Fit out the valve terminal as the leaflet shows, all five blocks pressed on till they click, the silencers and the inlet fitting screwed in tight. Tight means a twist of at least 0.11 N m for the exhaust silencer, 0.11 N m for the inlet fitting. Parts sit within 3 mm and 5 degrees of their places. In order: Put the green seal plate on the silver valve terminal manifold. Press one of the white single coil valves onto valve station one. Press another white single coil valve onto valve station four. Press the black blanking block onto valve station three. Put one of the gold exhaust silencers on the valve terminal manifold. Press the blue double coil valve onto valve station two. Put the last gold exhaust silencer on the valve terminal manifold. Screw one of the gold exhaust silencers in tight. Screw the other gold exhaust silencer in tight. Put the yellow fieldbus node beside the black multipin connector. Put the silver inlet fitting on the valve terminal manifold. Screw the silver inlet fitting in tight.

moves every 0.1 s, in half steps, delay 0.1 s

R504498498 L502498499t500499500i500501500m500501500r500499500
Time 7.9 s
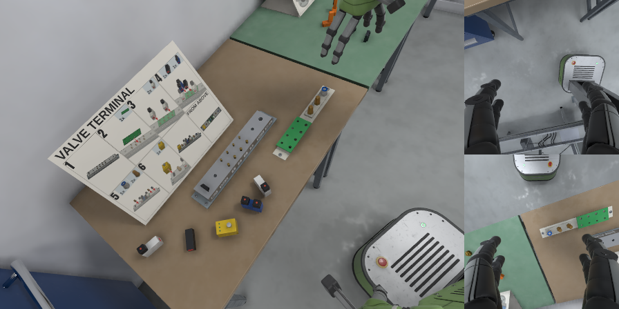C559 R557619394500600500418500443126t518426647i518574647m482574647r482426647e621572354 L528638241500600500582500557126t518574647i518426647m482426647r482574647e597603261

R513506494500490500500t500506500i500494500m500494500r500506500 L499498503500512500500t500494500i500506500m500506500r500494500
R527516486500474500500t500512500i500489500m500489500r500511500 L493500510500530500500t500488500i500512500m500512500r500488500
R547532477500452500500t500511500i500489500m500489500r500511500 L486500519500554500500t500489500i500512500m500512500r500488500
R565544469500432500500t500509499i500489499m500489499r500510499 L478502525501578502500t500491500i500511500m500511500r500489500e483502496
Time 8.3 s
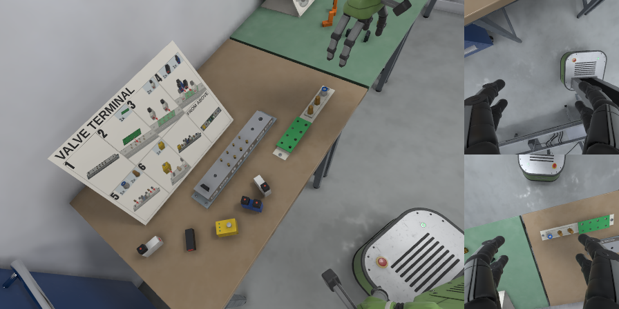C559 R560621392500600500425500433114t518435647i518565647m482565647r482435647e623573353 L527638242500600500589500545114t518565647i518435647m482435647r482565647e597602261

R579554461500418500500t500506500i500489500m500489500r500511500 L472502532501596502500t500494500i500511500m500511500r500489500e477506497
R584560459500410500500t500505500i500489500m500489500r500511500 L468502536500606500500t500495500i500511500m500511500r500489500e471508498
R584560459499408498500t500505500i500488500m500488500r500512500e575546456 L466502537500610500500t500495500i500511500m500511500r500489500e469500498
R581560460499412498500t500507500i500489500m500489500r500511500e568556461 L466504537503610501500t500493500i500511500m500511500r500489500e470502500
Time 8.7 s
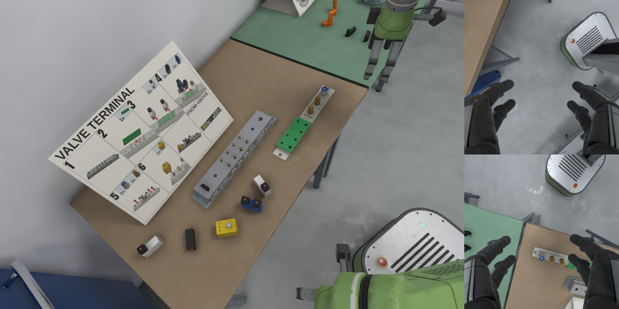C559 R575632384499600501474500403093t518443647i518552647m482552647r482448647e638583344 L520639249501600499598499478092t518556647i518448647m482448647r482552647e592603260

R574554465499420498500t500508500i500496500m500496500r500510500 L466504537503610501500t500492500i500511500m500511500r500489500e470500502
R569550468499428498500t500509500i500495500m500495500r500505500e537516479 L466502537501612502500t500491500i500512500m500512500r500488500e469502503
R560540472499436498500t500509500i500496500m500496500r500503500 L466500537501612502500t500491500i500512500m500512500r500488500e469500503
R553538472499444498500t500501500i500493499m500493499r500506499e530512483 L466504537501612502500t500491500i500512500m500512500r500488500e469500505
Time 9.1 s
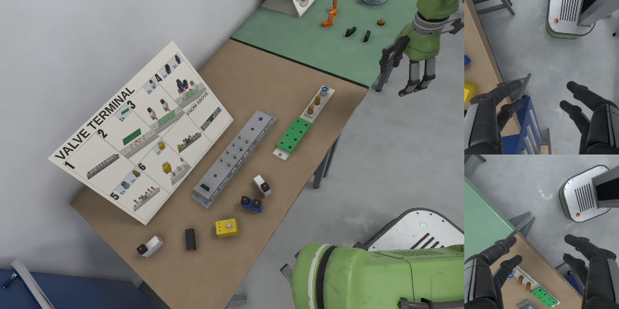C559 R588641378499600500523500403077t518452647i518545647m482545647r482458647e652591336 L514640256501600500562499421072t518548647i518460647m482460647r482540647e586602260

R543530479500454500500t500513499i500474496m500474496r500526495 L465504539501612502500t500492500i500505500m500505500r500495500
R532522484500466500500t500501500i500499500m500499500r500499500 L465504546501612502500t500490500i500506500m500506500r500494500e467498510
R522516490500480500500t500502500i500506501m500506501r500493501 L465504559501610502500t500488500
L461502576501610502500t500495499i500509498m500509498r500491498
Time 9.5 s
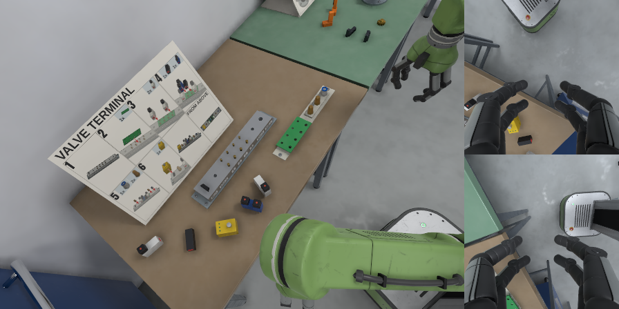C559 R597648373499600500556500417055t518461647i518531646m482531646r482469646e660595331 L505641265501600500477500403048t518535647i518471647m482471647r482529647e579601262

L461502589501612502500t500484495i500525491m500525491r500475491
R502498499 L460502598503612501500t500498500i500501500m500501500r500499500
L459502601503612501500t500489498i500509498m500509498r500491498
L459502601501610502500t500504502i500487504m500487504r500513504
